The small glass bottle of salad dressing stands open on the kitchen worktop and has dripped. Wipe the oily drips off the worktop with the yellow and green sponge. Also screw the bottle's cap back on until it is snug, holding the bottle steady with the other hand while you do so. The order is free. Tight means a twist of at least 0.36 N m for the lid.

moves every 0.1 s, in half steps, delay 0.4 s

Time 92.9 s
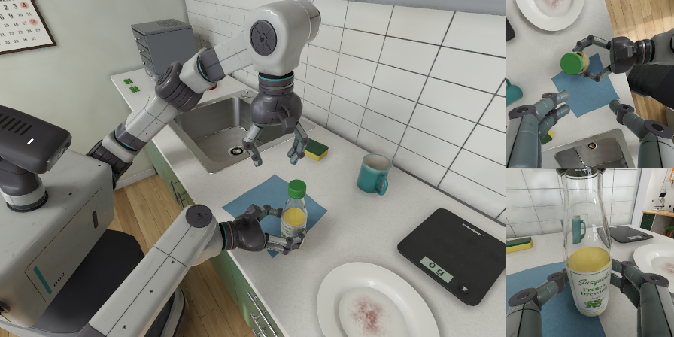C540 R521619340590526535536500407050t500466645i512533646m488533646e427586236 L509577355501600500401501483056t500537646i512464646m488463647e448560411

R524502480e504504504
R512506488e506510504 L496498500
R508508490e506510504
hold
R500500498
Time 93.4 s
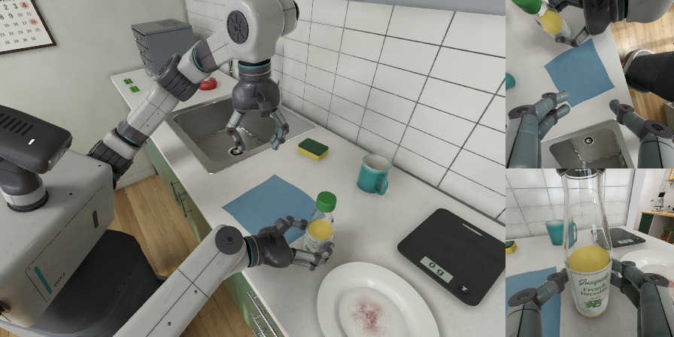C540 R534619331590526535536500407050t500466645i512533646m488533646e426588234 L501576364501600500401501483056t500537646i512464646m488463647e444560427

hold
hold
hold
hold
hold
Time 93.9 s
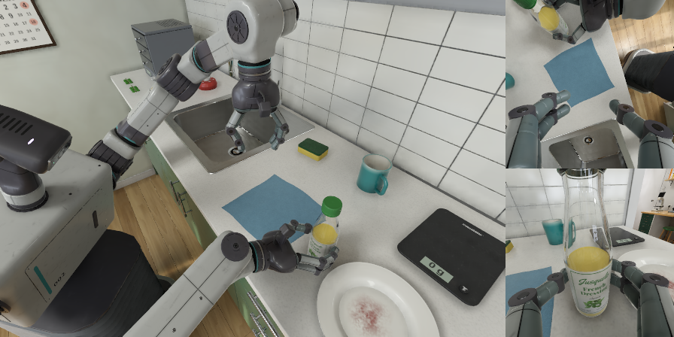C540 R536621329590526535536500407050t500466645i512533646m488533646e426589234 L501576364501600500401501483056t500537646i512464646m488463647e444560427

hold
hold
R498496500
hold
hold
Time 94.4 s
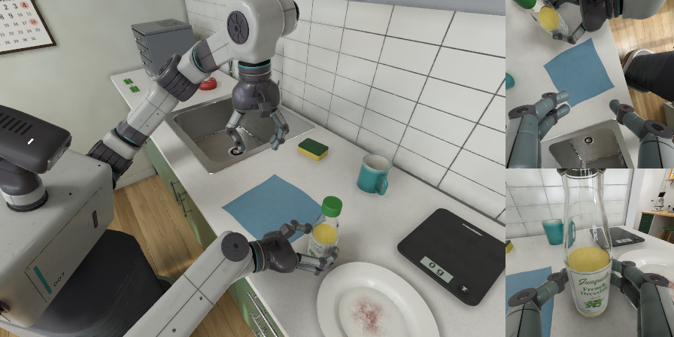C540 R536621329590526535536500407050t500466645i512533646m488533646e426589234 L501576364501600500401501483056t500537646i512464646m488463647e444560427

L498496500
hold
hold
hold
hold
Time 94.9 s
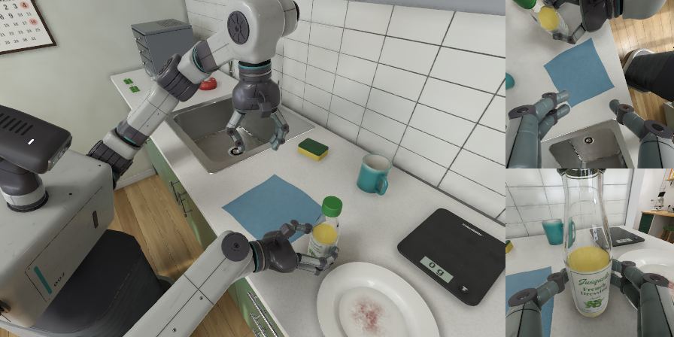C540 R536621329590526535536500407050t500466645i512533646m488533646e426589234 L501576364501600500401501483056t500537646i512464646m488463647e444560427

Rt500519495i500486497m500486497
Rt500505499i500496499m500496499
Rt500499500i500501500m500501500
Rt500499500i500501500m500501500
Rt500498500i500501500m500502500
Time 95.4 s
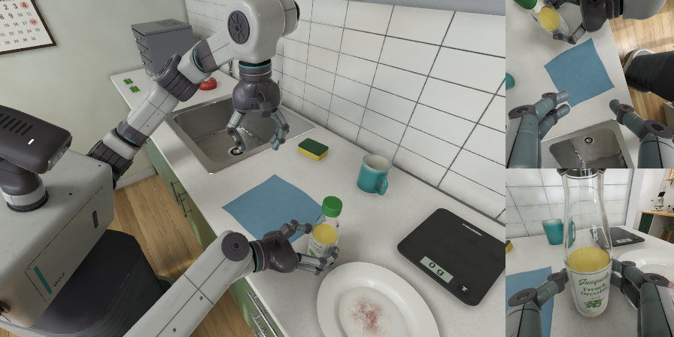C540 R536621329590526535536500407050t500466645i512533646m488533646e426588234 L502576364501600500401501483056t500537646i512464646m488463647e444560427

Rt500498500i500502500m500502500
Rt500494500i500506500m500506500
Rt500489500i500512500m500511500
Rt500489500i500511500m500511500
hold
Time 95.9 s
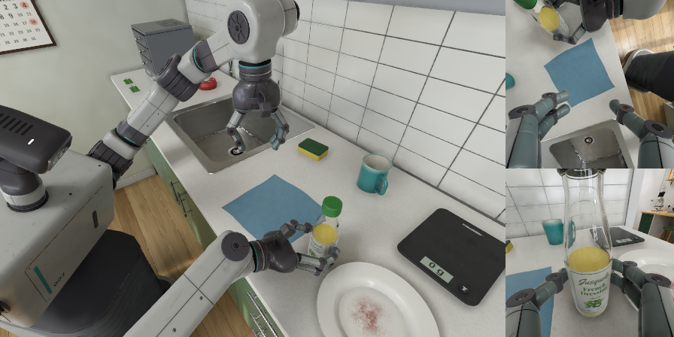C540 R536621329590526535536500407055t500463645i512535646m488535646e426588234 L502576364501600500401501483056t500537646i512464646m488463647e444560427

Rm500504500
hold
R494496498
R480494492
R460490484
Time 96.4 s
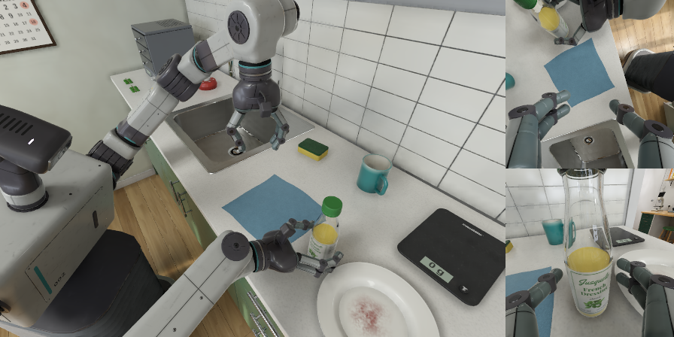C540 R536621329590526535536500407078t500451645i512547646m488547646e427588235 L502576364501600500401501483056t500537646i512464646m488463647e444560427

R436482476
R420476468
R414472466e452488452
R420476470e454488458
R440480480e466488470
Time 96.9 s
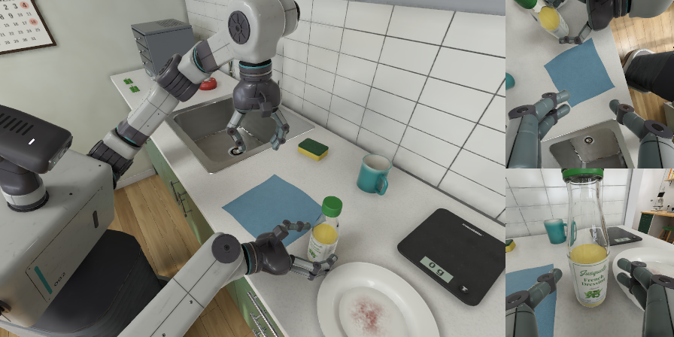C540 R531620327590526535536500407079t500451645i512547646m488548646e425588232 L502576364501600500401501483056t500537646i512464646m488463647e444560427

R460490486
R482490494
hold
hold
R498496500
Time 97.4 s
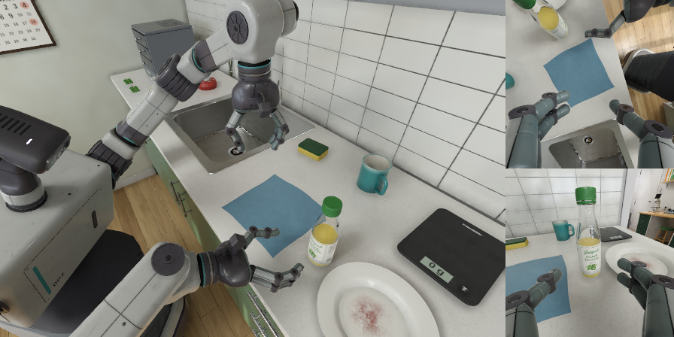C540 R512615320590526535536500407080t500451645i512547646m488548646e413586220 L501576364501600500401501483056t500537646i512464646m488463647e445560427

hold
R498496500
R498496502
hold
hold
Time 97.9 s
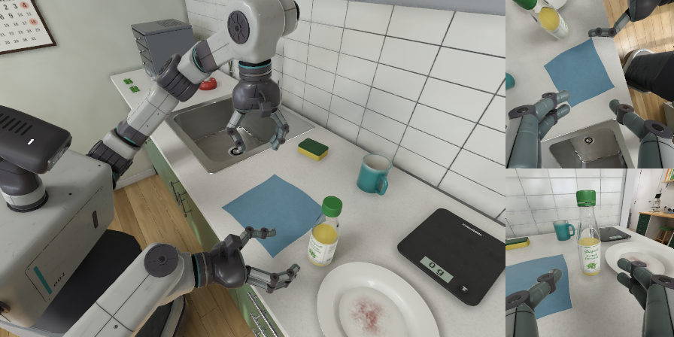C540 R511614320590526535536500407080t500451645i512547646m488548646e411585218 L502576364501600500401501483056t500537646i512464646m488463647e444560427

hold
hold
hold
hold
hold
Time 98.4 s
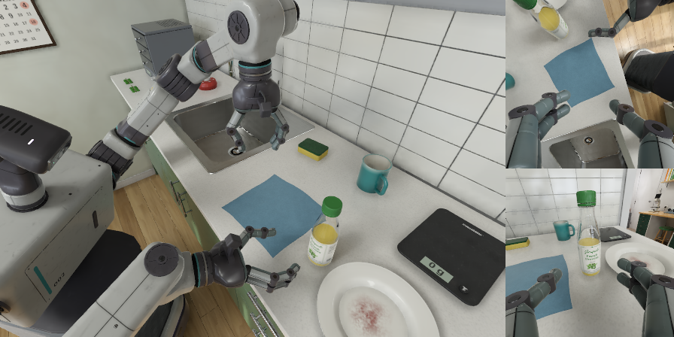C540 R511614320590526535536500407080t500451645i512547646m488548646e411585218 L502576364501600500401501483056t500537646i512464646m488463647e444560427

hold
hold
hold
hold
hold
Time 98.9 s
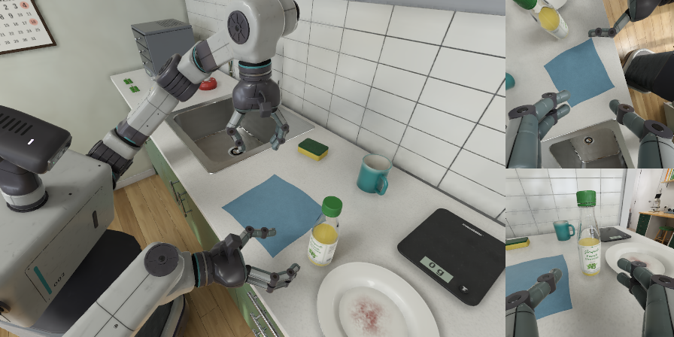C540 R511614320590526535536500407080t500451645i512547646m488548646e411585218 L502576364501600500401501483056t500537646i512464646m488463647e444560427

hold
hold
hold
hold
hold
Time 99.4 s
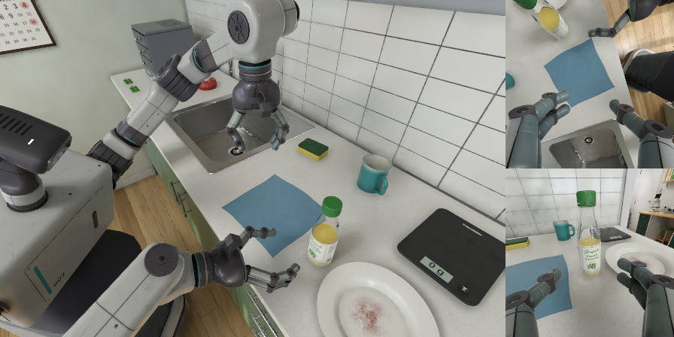C540 R511614320590526535536500407080t500451645i512547646m488548646e411585218 L502576364501600500401501483056t500537646i512464646m488463647e444560427

hold
hold
hold
hold
hold
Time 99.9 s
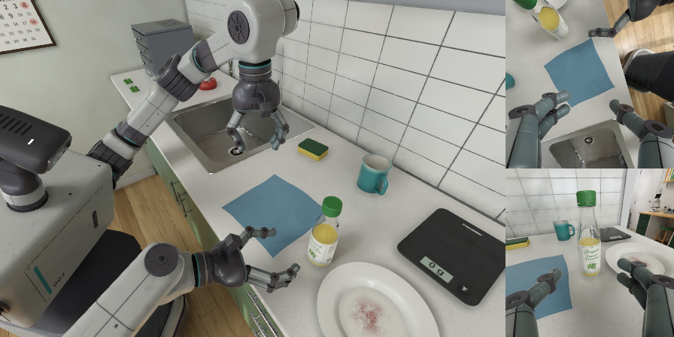C540 R511614320590526535536500407080t500451645i512547646m488548646e411585218 L502576364501600500401501483056t500537646i512464646m488463647e444560427

done
